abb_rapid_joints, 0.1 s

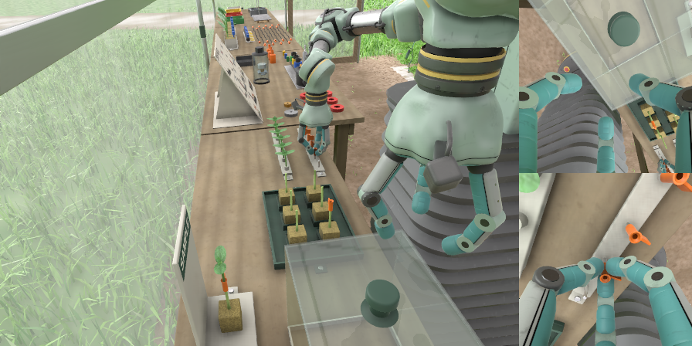R joints 73 66 -97 136 -141 96 43, 318 -285 40, 0 0 -100, -100 -2 0, 5, tips 0 -11 147, 9 4 147, -10 6 147. L joints 139 68 -121 127 -104 112 19, 346 334 289, 0 0 -100, 100 1 0, 54, tips 0 35 147, 30 -18 147, -31 -17 147. Torso joints 389. Base. Camera 520 596 539, -3 -84 -54, -99 8 -7
T_ROB_R: MoveAbsJ [72.8,65.5,-96.9,136.4,-140.6,95.8,43.3], vmax, fine, tool0;
T_ROB_R: g_MoveTo 5.1;
T_ROB_R: Set_thumb [0.0,-10.7,146.8];
T_ROB_R: Set_index [8.8,4.2,146.6];
T_ROB_R: Set_middle [-9.6,5.8,146.8];
T_ROB_L: MoveAbsJ [138.5,67.5,-120.6,126.8,-104.3,112.3,18.8], vmax, fine, tool0;
T_ROB_L: g_MoveTo 53.9;
T_ROB_L: Set_thumb [0.0,34.7,146.8];
T_ROB_L: Set_index [30.1,-17.7,146.9];
T_ROB_L: Set_middle [-30.8,-17.1,147.0];
Set_torso [388.8];
Set_base [0.0,0.0,0.0];

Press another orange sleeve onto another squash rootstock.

T_ROB_R: MoveAbsJ [74.8,65.8,-96.2,137.5,-139.1,97.6,41.8], vmax, fine, tool0;
T_ROB_R: g_MoveTo 0.0;
T_ROB_R: Set_thumb [0.0,-6.7,145.0];
T_ROB_R: Set_index [4.9,2.7,144.3];
T_ROB_R: Set_middle [-4.3,2.0,144.3];
T_ROB_L: g_MoveTo 54.3;
T_ROB_L: Set_thumb [0.0,34.9,146.9];
T_ROB_L: Set_index [30.0,-17.7,147.0];
T_ROB_L: Set_middle [-30.6,-17.1,147.1];
Set_base [0.1,0.1,0.0];
